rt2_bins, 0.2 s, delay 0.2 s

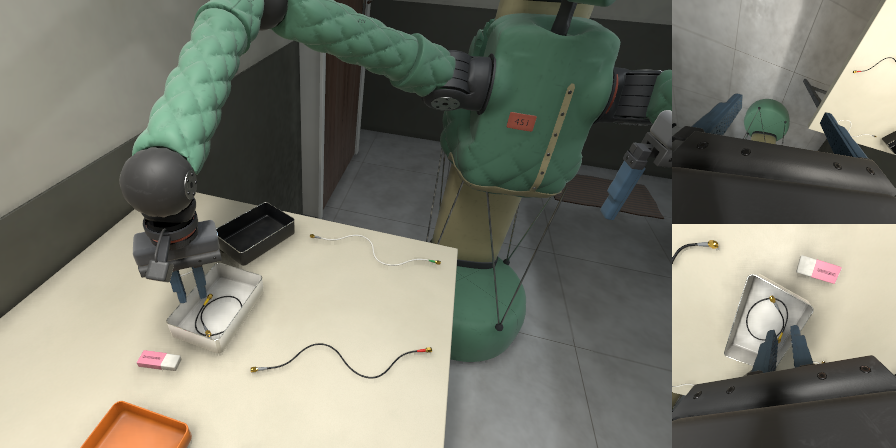R 808 -664 877, 0 0 -100, 51 -86 0, 20. L 737 -36 1085, 0 0 -100, 0 -100 0, 110. Camera 1179 -382 1354, -77 -11 -62, -17 98 4

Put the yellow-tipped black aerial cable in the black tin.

0 131 132 111 128 128 128 209 128 128 128 128 128 128 0
